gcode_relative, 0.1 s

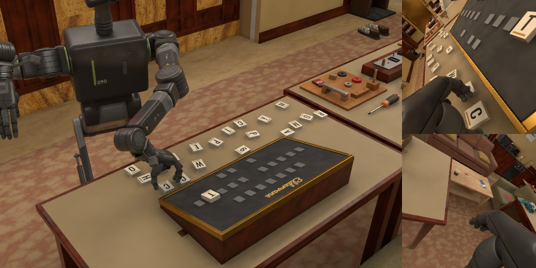R 367 -360 216, -1 0 -100, 99 -15 -1, 96, tips 15 -12 123, 21 106 124, 4 106 125, -13 107 122, -28 104 102. L 580 50 29, 0 0 -100, 23 -97 0, 59, tips 15 -10 124, 24 -84 126, 7 -84 126, -10 -40 66, -21 -39 59. Base. Camera 1721 -274 996, -78 30 -55, 36 93 0

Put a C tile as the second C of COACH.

T2 G91 G1 X0.1 Y-0.3 Z-2.9 A0.0 B0.0 C0.0 S51.5
T2 M100 (thumb) 0.0 -1.3 0.0
T2 M100 (index) 0.0 1.4 0.0
T2 M100 (middle) 0.0 1.8 0.0
